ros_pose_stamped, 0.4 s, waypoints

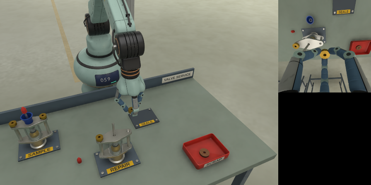R 594 -43 1050, 1 0 -100, 57 82 1, 23, tips 0 -19 146, 17 10 146, -17 9 146. Base. Camera 1126 -243 1566, -73 31 -61, 40 92 0
pose: {position: {x: 0.5938, y: -0.0425, z: 1.0503}, orientation: {x: 0.301, y: 0.954, z: 0.003, w: 0.006}}
gripper: {position: 0.0226}
thumb: {thumb_x: 0.0000, thumb_y: -0.0190, thumb_z: 0.1457}
index: {index_x: 0.0173, index_y: 0.0099, index_z: 0.1457}
middle: {middle_x: -0.0165, middle_y: 0.0093, middle_z: 0.1457}
base: {forward: 0.0000, left: 0.0000, turn_left: 0.000}

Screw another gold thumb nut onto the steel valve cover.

pose: {position: {x: 0.6012, y: -0.0634, z: 0.9920}, orientation: {x: 0.259, y: 0.966, z: -0.001, w: 0.007}}
gripper: {position: 0.0076}
thumb: {thumb_x: 0.0000, thumb_y: -0.0109, thumb_z: 0.1424}
index: {index_x: 0.0060, index_y: 0.0036, index_z: 0.1393}
middle: {middle_x: -0.0041, middle_y: 0.0019, middle_z: 0.1392}
